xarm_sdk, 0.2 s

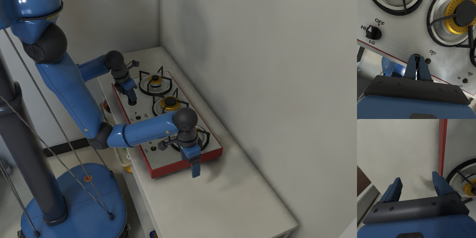R 442 -446 147, 11 -6 -99, 0 100 -7, 80. L 361 -6 150, 27 5 -96, 32 -95 4, 11. Base. Camera 102 -1039 1007, 32 66 -68, 92 -40 4
right.set_servo_cartesian([442.3, -445.6, 146.9, -176.2, 6.2, -179.7])
right.set_gripper_position(719)
left.set_servo_cartesian([361.3, -6.0, 149.8, 177.8, -15.8, 19.1])
left.set_gripper_position(96)
base.move(0.0, 0.0, 0.0)

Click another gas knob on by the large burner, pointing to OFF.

right.set_servo_cartesian([442.3, -445.8, 146.8, -176.3, 6.3, -179.7])
left.set_servo_cartesian([370.4, -47.0, 139.6, 179.7, -14.9, 5.0])
left.set_gripper_position(0)
base.move(0.0, -0.1, 0.0)
